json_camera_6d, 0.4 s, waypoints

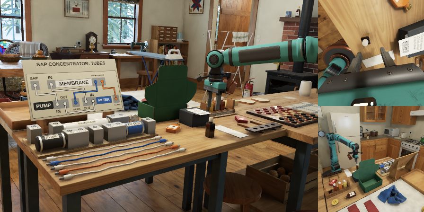R 256 1 1530, -5 97 24, -47 -24 85, 52. Base. Camera 495, 5 -97 -24
{"arm": {"position": [0.256, 0.001, 1.530], "rotation": [-0.881, 0.071, -0.468, -0.470, -0.235, 0.850], "gripper": 0.052}, "base": [0.000, 0.000, 0.000]}

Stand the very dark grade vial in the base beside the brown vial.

{"arm": {"position": [0.247, 0.027, 1.514], "rotation": [-0.882, 0.063, -0.467, -0.468, -0.234, 0.852], "gripper": 0.052}, "base": [0.000, 0.000, 0.000]}
